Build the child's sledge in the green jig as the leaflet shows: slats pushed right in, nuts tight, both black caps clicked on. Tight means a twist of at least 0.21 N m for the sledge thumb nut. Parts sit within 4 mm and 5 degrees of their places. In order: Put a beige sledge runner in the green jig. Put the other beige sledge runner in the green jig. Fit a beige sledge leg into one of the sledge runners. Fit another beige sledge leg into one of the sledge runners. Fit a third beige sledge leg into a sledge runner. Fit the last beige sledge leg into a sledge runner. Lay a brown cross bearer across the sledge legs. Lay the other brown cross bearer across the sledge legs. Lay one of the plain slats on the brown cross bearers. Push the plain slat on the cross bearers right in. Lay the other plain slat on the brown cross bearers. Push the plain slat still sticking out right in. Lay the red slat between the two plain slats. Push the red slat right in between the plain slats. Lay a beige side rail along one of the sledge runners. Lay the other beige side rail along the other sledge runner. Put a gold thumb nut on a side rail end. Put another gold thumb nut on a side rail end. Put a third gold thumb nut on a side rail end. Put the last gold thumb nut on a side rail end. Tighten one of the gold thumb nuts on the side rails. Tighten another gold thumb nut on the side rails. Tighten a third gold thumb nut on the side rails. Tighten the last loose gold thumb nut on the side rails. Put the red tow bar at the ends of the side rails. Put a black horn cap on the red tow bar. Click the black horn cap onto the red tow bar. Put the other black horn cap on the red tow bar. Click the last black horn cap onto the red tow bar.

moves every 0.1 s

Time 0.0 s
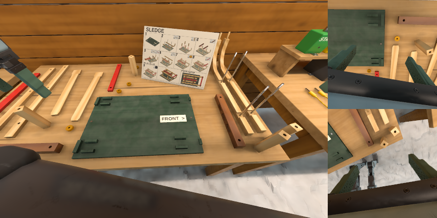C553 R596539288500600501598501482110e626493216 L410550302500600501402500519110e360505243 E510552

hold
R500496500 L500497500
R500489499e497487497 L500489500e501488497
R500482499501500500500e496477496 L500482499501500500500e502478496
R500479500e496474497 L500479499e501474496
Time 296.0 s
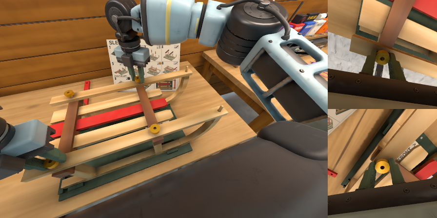C553 R472574345499600499594501467029e544522316 L431574265500600501589500545027e368520221 E480552

R500500500500551500500 L500500500500551499500
R500501500500551500500e501493498 L500500500500551500500
R500501500500550500500 L500501500500550500500
R500501501500550500500 L500501500500550499500e499505500
R499501501500551500500 L500501500500551500500
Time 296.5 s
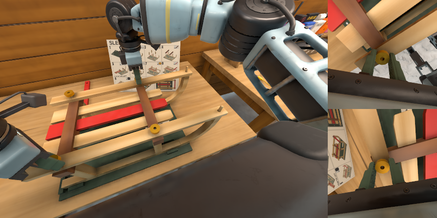C553 R472574345498600499517499402029e544519316 L431574265500600501583501444027e367522222 E480552

R499501501500551500500 L500501500500551500500
R500501500500550500500 L499501500500550499500e500505500
R500501500501550500500 L499501500500550500500
R500501501500551500500e499491497 L499501500500551500500
R500501501500551500500 L499501501500551500500
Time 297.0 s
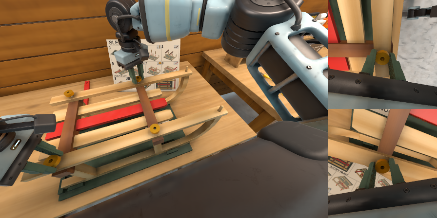C553 R472574345498600499436498423029e543516315 L431574265500600501511501401027e367525222 E480552

R500501501500551499500 L499501501500550500500
R500501501500550499500 L500501500500550500500e499505501
R500501501500550500500 L500501500500551500500
R500501501500551500500 L499501501500551500500e500503501
R500501501500551499500 L499501501500550500500
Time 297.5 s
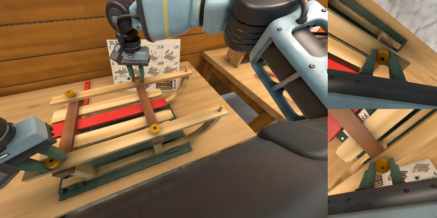C553 R472574345498600499402498519029e542513313 L431575265501600501418501443027e367528223 E480552

R500501501500550500500 L500501500500550500500
R500501500500550500500 L500501500501551500500e500505501
R500501500500550500500 L500501501500551500500
R500501501500551500500e495491495 L500501501500550500500
R500501501499551500500 L500501501500550500500e499504501
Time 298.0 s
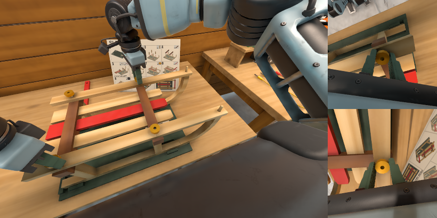C553 R472574345498600499451500587029e541509311 L431575265500600501403500526027e366531224 E480552

R501502501500547500500 L500501501500547500500
R501502500500529499500 L500501501500530500500
hold
R500501501500502500500
hold
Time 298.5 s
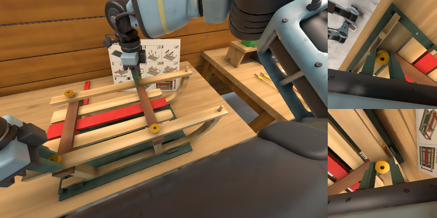C553 R472574345498600499505501600029e540507310 L431574265500600501431500572027e367532225 E480552

hold
R500501501500499500513 L500501501500500500515
hold
R500501500
hold
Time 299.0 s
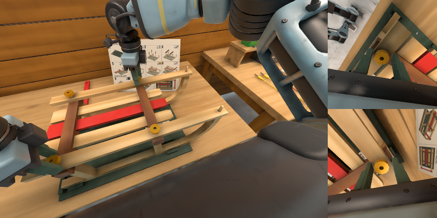C553 R472575345498600499504501600042e540507310 L431575265500600501431500573042e367532225 E480552

R500500500500496500500 L501500499500496500500
R500500500500479500500 L500500500500478500500e500496499
R500500500500460500500 L500500500500459500500
R500500500500451500500 L500500500500450500500
R500500500500449500500 L500500500500448500500e501494498
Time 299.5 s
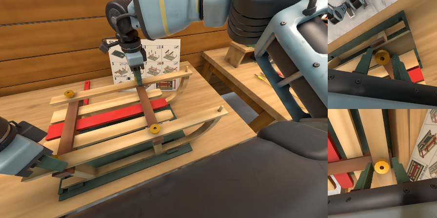C553 R472575345498600499455500589042e541509311 L431575265500600501404500529042e366531224 E480552

R500500500500449500500 L500500500500448500500
R500499500500449500500 L500500500500449500500
R500500500500449500500 L500500500500449500500e500495498
R500500500500449500500 L500500500500448500500
R500500500500450500500 L500500500500449500500e501493498
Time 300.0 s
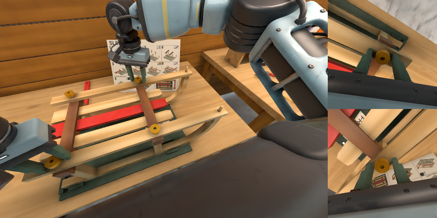C553 R472575345498600499401498513042e543514313 L431575265500600501423501436042e367529223 E480552

R500501500500449500500e501506502 L500500500500449500500
R500500500500449500500 L500499500500449500500
R500499500500449500500 L500500500500448500500
R500501500500449500500 L500500500500448500500e500495498
R500500500500449500500 L500500500500449500500
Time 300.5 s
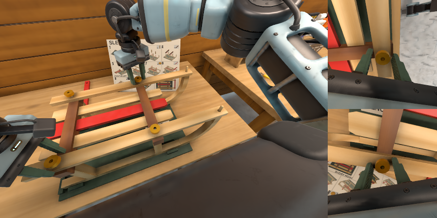C553 R472575345499600499427498432042e543517315 L431575265500600501501501400042e367525222 E480552

R500500500500449500500 L500500500500449500500
R500500500500449500500 L500500500500449500500e501493498
R500500500500450500500 L500500500500449500500
R500500500500450500500 L500499500500449500500
R500500500500449500500e501502501 L500500500499449500500e501494499
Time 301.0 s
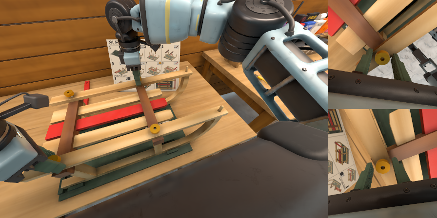C553 R472574345499600499525500403042e544520316 L431574265501600501589500454042e367522222 E480552

R500500500500449500500 L500500500500448500500
R500500500500450500500 L500500500500449500500
R500500500499449500500 L500500500500449500500e501494498
R500500500500449500500 L500500500500449500500
R499500500500449500500 L500500500500448500500
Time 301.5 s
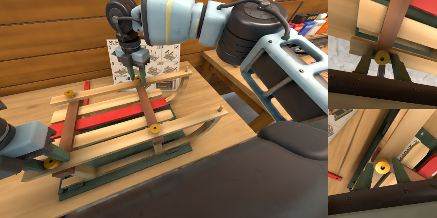C553 R472575345498600499594501466042e544523316 L431575265501600501588499548042e368519221 E480552

R500500500500449500500 L500500500499448500500e502492499
R500500500500450500500 L500500500499449500500
R500500500500450500500 L500499500500449500500
R500500500500453500500 L500500500500453500500e502493498
R500500500500471500500 L500500500500471500500
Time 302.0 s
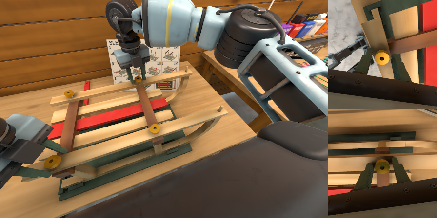C553 R472575345498600499587502550042e544525317 L431575265501600501519499598042e368516220 E480552

R500500500500490500500 L500500500500490500500
R500500500
R500500500500500500460 L500500500500500500460
R500500500500500500460 L500500500500500500460
R500500500500500500460 L500500500500501500460
